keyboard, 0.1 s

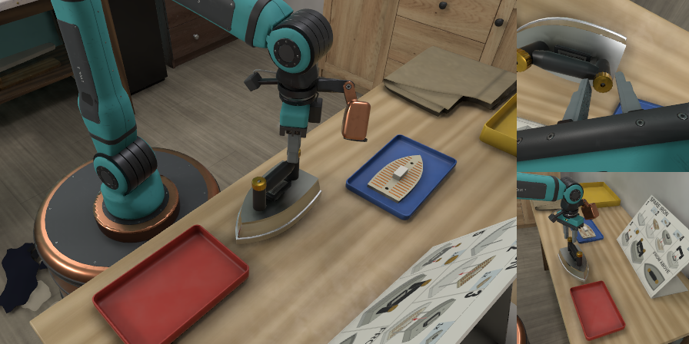R 65 548 663, 0 100 0, 17 0 99, 35. Camera 668, -1 68 74, 100 1 0

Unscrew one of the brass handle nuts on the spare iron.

> e12
